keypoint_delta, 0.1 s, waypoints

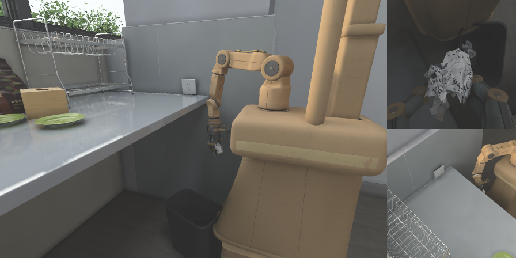R 109 410 962, 5 99 -12, -66 -6 -75, 25, tips 0 -27 122, 10 15 124, -10 11 124. Camera 957, 0 30 95, 100 1 0

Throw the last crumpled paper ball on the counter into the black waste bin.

R487546481491499491515502512t500504499i500496499m500497499
